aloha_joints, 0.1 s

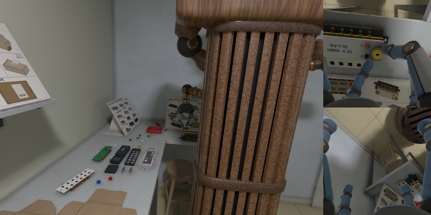R joints 81 88 -106 140 76 -81 -30, 428 -350 287, 0 0 -100, 0 100 0, 195, tips 0 -110 179, 109 0 179, 0 109 179, -109 0 179. L joints -80 51 112 124 -46 -96 -91, 472 205 114, 0 -1 -100, -75 66 -1, 31, tips 0 25 179, 146 0 158, 0 -25 179, -145 0 158. Torso joints 493. Base. Camera -856 294 553, 97 7 -23, 9 -100 4
[-1.392, 0.897, 1.955, 2.172, -0.807, -1.684, -1.592, 0.16, 0.000, 0.025, 0.179, 0.146, 0.000, 0.158, 0.000, -0.025, 0.179, -0.145, 0.000, 0.158, 1.422, 1.542, -1.852, 2.443, 1.331, -1.416, -0.526, 1.00, 0.000, -0.110, 0.179, 0.109, 0.000, 0.179, 0.000, 0.109, 0.179, -0.109, 0.000, 0.179, 0.493, 0.000, 0.000, 0.000]

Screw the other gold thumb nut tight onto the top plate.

[-1.341, 0.998, 1.989, 2.166, -0.875, -1.593, -1.262, 0.16, 0.000, 0.025, 0.179, 0.146, 0.000, 0.158, 0.000, -0.025, 0.179, -0.145, 0.000, 0.158, 1.422, 1.541, -1.854, 2.442, 1.330, -1.415, -0.527, 1.00, 0.000, -0.110, 0.179, 0.109, 0.000, 0.179, 0.000, 0.109, 0.179, -0.109, 0.000, 0.179, 0.493, 0.000, 0.000, 0.000]
